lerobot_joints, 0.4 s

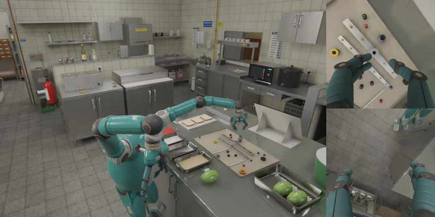R joints -3 147 14 63 -36 106 85, 385 -456 444, 0 0 -100, 0 100 0, 126, tips 0 -75 146, 12 74 147, -12 74 147. L joints 105 80 -112 45 -73 74 -3, 524 666 173, 8 27 -96, 97 20 14, 40, tips 0 29 146, 12 -28 147, -12 -28 146. Torso joints 471. Base. Camera 732 -1005 1003, -45 81 -38, 88 48 -1
{"right_j1.pos": -3.4, "right_j2.pos": 146.9, "right_j3.pos": 13.9, "right_j4.pos": 62.9, "right_j5.pos": -36.4, "right_j6.pos": 105.6, "right_j7.pos": 84.9, "right_grip.pos": 100, "right_thumb_x.pos": 0.0, "right_thumb_y.pos": -74.9, "right_thumb_z.pos": 145.6, "right_index_x.pos": 11.5, "right_index_y.pos": 73.6, "right_index_z.pos": 146.7, "right_middle_x.pos": -11.5, "right_middle_y.pos": 73.6, "right_middle_z.pos": 146.7, "left_j1.pos": 105.0, "left_j2.pos": 79.5, "left_j3.pos": -112.0, "left_j4.pos": 45.1, "left_j5.pos": -72.9, "left_j6.pos": 74.3, "left_j7.pos": -2.8, "left_grip.pos": 31, "left_thumb_x.pos": 0.0, "left_thumb_y.pos": 28.7, "left_thumb_z.pos": 145.9, "left_index_x.pos": 11.5, "left_index_y.pos": -27.9, "left_index_z.pos": 146.7, "left_middle_x.pos": -11.5, "left_middle_y.pos": -28.0, "left_middle_z.pos": 146.4, "t1.pos": 471.1, "forward.pos": 0.0, "left.pos": 0.0, "turn_left.pos": 0.0}

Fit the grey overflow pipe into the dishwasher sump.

{"right_j1.pos": -3.3, "right_j2.pos": 146.9, "right_j3.pos": 13.9, "right_j4.pos": 62.9, "right_j5.pos": -36.4, "right_j6.pos": 105.6, "right_j7.pos": 84.9, "right_grip.pos": 100, "right_thumb_x.pos": 0.0, "right_thumb_y.pos": -74.9, "right_thumb_z.pos": 145.6, "right_index_x.pos": 11.5, "right_index_y.pos": 73.6, "right_index_z.pos": 146.7, "right_middle_x.pos": -11.5, "right_middle_y.pos": 73.6, "right_middle_z.pos": 146.7, "left_j1.pos": 101.6, "left_j2.pos": 79.4, "left_j3.pos": -111.7, "left_j4.pos": 43.7, "left_j5.pos": -76.2, "left_j6.pos": 68.2, "left_j7.pos": -18.7, "left_grip.pos": 31, "left_thumb_x.pos": 0.0, "left_thumb_y.pos": 28.5, "left_thumb_z.pos": 145.9, "left_index_x.pos": 11.5, "left_index_y.pos": -27.7, "left_index_z.pos": 146.7, "left_middle_x.pos": -11.5, "left_middle_y.pos": -27.8, "left_middle_z.pos": 146.4, "t1.pos": 471.1, "forward.pos": -0.2, "left.pos": 0.1, "turn_left.pos": 0.0}
